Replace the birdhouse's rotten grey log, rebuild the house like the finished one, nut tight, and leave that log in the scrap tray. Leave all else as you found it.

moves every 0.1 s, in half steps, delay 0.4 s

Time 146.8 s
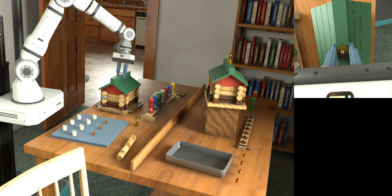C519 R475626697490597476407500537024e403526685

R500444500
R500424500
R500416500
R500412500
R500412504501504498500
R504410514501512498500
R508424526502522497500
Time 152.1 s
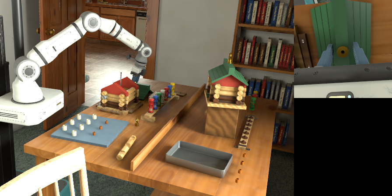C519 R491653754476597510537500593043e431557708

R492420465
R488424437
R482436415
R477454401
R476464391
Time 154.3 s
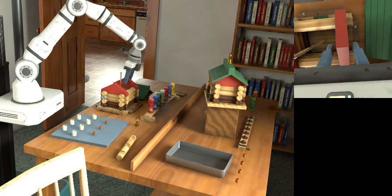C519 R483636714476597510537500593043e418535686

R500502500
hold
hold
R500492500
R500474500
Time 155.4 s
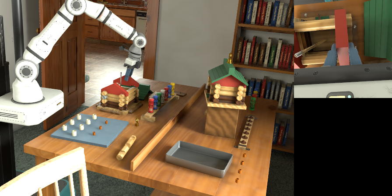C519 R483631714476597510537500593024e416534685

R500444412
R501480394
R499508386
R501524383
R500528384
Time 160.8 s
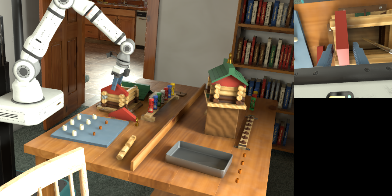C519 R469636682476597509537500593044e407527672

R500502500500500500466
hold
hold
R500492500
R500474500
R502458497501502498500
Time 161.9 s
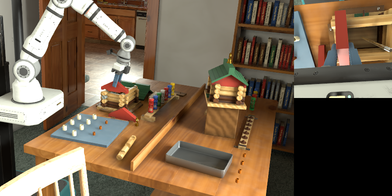C519 R470631682476597510537500593024e405525672

R533506447496538495500
R533510447498538496500
R533510447498538496500
R534512446498538496500
R534510446498538496500
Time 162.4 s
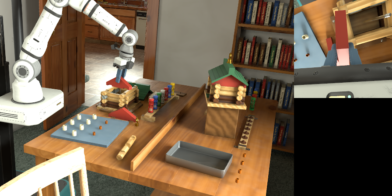C519 R476624672481597512559501581024e404525668

R533510447499538497500
R533510447499538497500
R533512447501538498500
R533512447501538498500
R533512447501538498500
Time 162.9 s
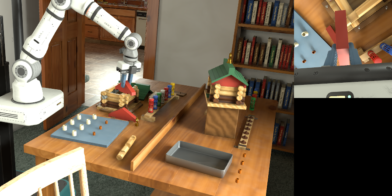C519 R485626658489598515582501557024e409528662

R533510447501538498500
R533510447503538499500
R534510446503538499500
R532512445503538499500
R533514447504538498500
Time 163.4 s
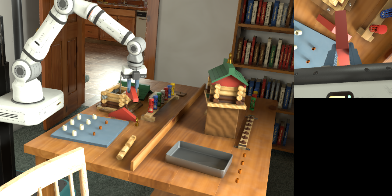C519 R493629645496598519597499526024e414532655

R533524447505540499500
R532540449504538500500
R531562451504536500500
R526582460504530500500
R517596471503520499500
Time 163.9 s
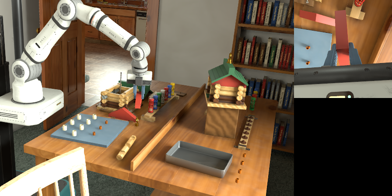C519 R502631631503598522600499492024e419538647

R509588484503510499500
R504566493
R501542498500502500500
R500530500
R499520502
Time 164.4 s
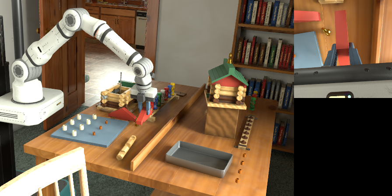C519 R509648620509597524594500465024e428549639

hold
hold
R498502499
hold
hold
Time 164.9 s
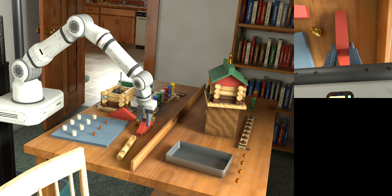C519 R510659619509597524593500463024e431554637

R500502500500500500520
hold
hold
hold
hold
hold
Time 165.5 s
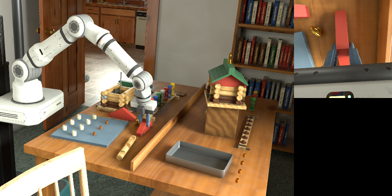C519 R510659619509597524593500463024e431554637

R500500500
R500482500
R499462502
R498444503
R491438511
R476440537
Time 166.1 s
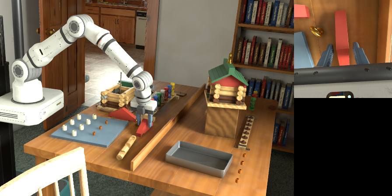C519 R510659619509597524593500463044e431554637

R457448565
R446460584
R442472591
R440480595
R438482594
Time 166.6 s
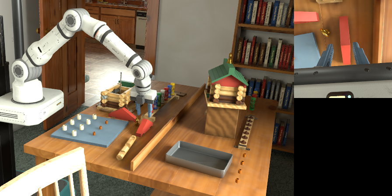C519 R508646622510597524593500463044e426546640

R438484594
R438486594
R440486595
R440484595
R440484595
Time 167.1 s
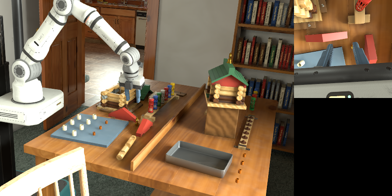C519 R493638645510597524593500463044e412531653

R438486594
R438488594500498500500
R441492593
R442506591
R447524583
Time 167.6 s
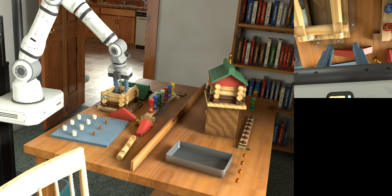C519 R477634669510597524593500463044e397522664

R466546554
R486562524
R498560503
R498544499
R500522500
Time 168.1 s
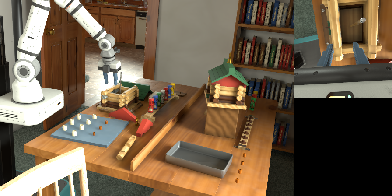C519 R462634692510597523593499464044e385518672

hold
hold
hold
R499502497500500500460
R501502498500500500460
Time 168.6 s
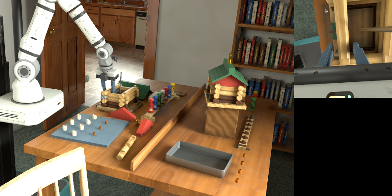C519 R460645695509597524593500464044e392520673

R500502500500500500460
hold
hold
hold
R500500500
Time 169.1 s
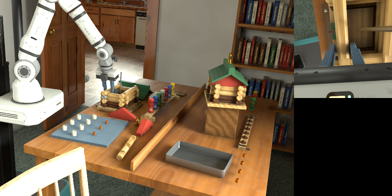C519 R460645695509597524593500464028e393520673

R500484500
R498464499
R500446493500498500500
R499440481500494500500
R500448449498484499500
R497462415496472500500
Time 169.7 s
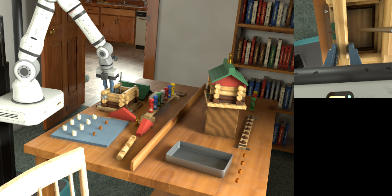C519 R461643695509597524593500464024e392520673

R498484392493464500500
R498506388493462500500
R497518387493462500500
R496520384495462501500
R496520384496460500500
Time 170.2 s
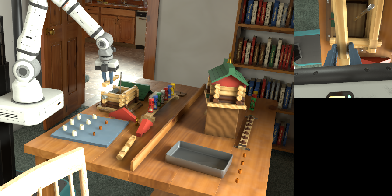C519 R460630683507597523597499477024e382517670

R498522385496460500500
R498522385495460501500
R499522383496460502500
R499522383497460501500
R499520383497462501500
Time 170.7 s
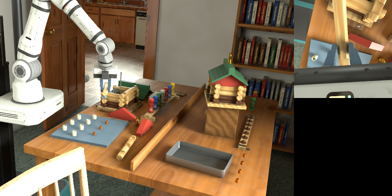C519 R459633654500598521599498511024e388519662

R498520385499462502500
R498520385498460503500
R496522384498460503500
R498520385499460502500
R498520385501462503500
